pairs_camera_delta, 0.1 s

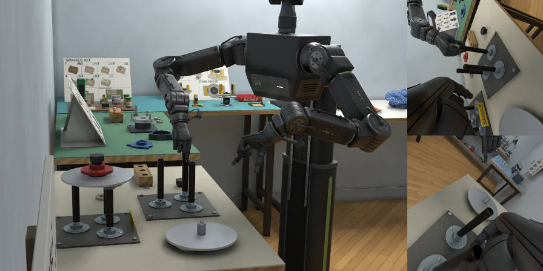R -61 74 1967, -2 98 21, 21 21 -95, 12, tips 15 22 104, 13 56 106, 5 37 59, -8 35 52, -18 34 47. L 121 89 1696, -48 86 -17, 60 18 -78, 61, tips 13 11 103, 13 -89 104, 5 -37 63, -8 -34 56, -18 -33 50. Base. Camera 649, 2 -98 -21

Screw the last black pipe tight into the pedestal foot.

R: position x=+0 y=+0 z=+0 grip=+2 thumb thumb_x=-10 thumb_y=-1 thumb_z=+0 index index_x=+8 index_y=+0 index_z=+0 middle middle_x=+0 middle_y=+0 middle_z=-1 ring ring_x=+0 ring_y=+0 ring_z=+0 little little_x=+0 little_y=+0 little_z=+0 | L: position x=+0 y=+0 z=+0 grip=+1 thumb thumb_x=+0 thumb_y=+0 thumb_z=+0 index index_x=+0 index_y=+0 index_z=+0 middle middle_x=+0 middle_y=+0 middle_z=+0 ring ring_x=-1 ring_y=+0 ring_z=+0 little little_x=+0 little_y=+0 little_z=+0 | base forward=+0 left=+0 turn_left=+0.0
